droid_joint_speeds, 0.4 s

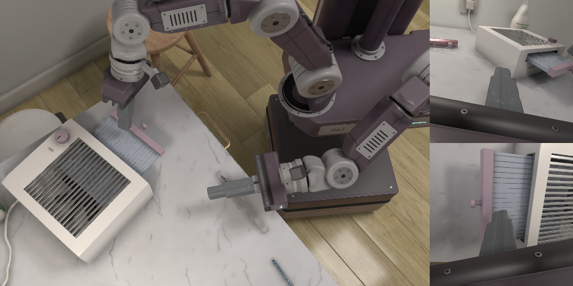R joints 84 22 71 16 73 32, 175 -632 856, 28 -21 -94, 83 -44 35, 0. L joints -55 50 75 127 40 41, 342 -454 829, 6 -99 -14, -100 -6 0, 0. Torso joints 361. Camera 632 -477 1733, -41 4 -91, 9 100 0

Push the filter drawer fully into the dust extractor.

[0.20, -0.24, 0.56, -0.03, -0.22, -0.19, 1.00, 0.04, 0.08, -0.16, -0.20, 0.02, 0.16, 1.00, 0.000]
